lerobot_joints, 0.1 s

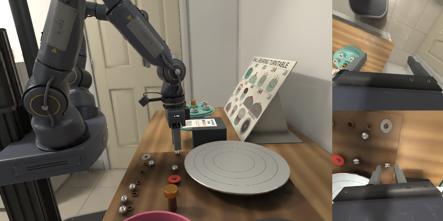R joints -6 29 -16 113 -20 37 14, 411 -260 49, 0 0 -100, 11 99 0, 33. L joints -16 7 -13 98 -19 78 8, 402 263 267, 0 0 -100, 0 100 0, 110. Torso joints 466. Base. Camera 282 -843 329, 17 95 -28, 98 -20 -8
{"right_j1.pos": -6.2, "right_j2.pos": 28.9, "right_j3.pos": -16.5, "right_j4.pos": 113.5, "right_j5.pos": -19.9, "right_j6.pos": 37.5, "right_j7.pos": 13.8, "right_grip.pos": 30, "left_j1.pos": -16.2, "left_j2.pos": 6.8, "left_j3.pos": -12.5, "left_j4.pos": 97.6, "left_j5.pos": -19.0, "left_j6.pos": 77.9, "left_j7.pos": 8.1, "left_grip.pos": 100, "t1.pos": 466.0, "forward.pos": 0.0, "left.pos": 0.0, "turn_left.pos": 0.0}

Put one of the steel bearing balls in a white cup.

{"right_j1.pos": -5.4, "right_j2.pos": 31.2, "right_j3.pos": -16.7, "right_j4.pos": 114.0, "right_j5.pos": -20.1, "right_j6.pos": 34.5, "right_j7.pos": 13.9, "right_grip.pos": 30, "left_j1.pos": -16.2, "left_j2.pos": 6.8, "left_j3.pos": -12.5, "left_j4.pos": 97.6, "left_j5.pos": -19.0, "left_j6.pos": 77.9, "left_j7.pos": 8.1, "left_grip.pos": 100, "t1.pos": 466.0, "forward.pos": -0.1, "left.pos": -0.1, "turn_left.pos": 0.0}
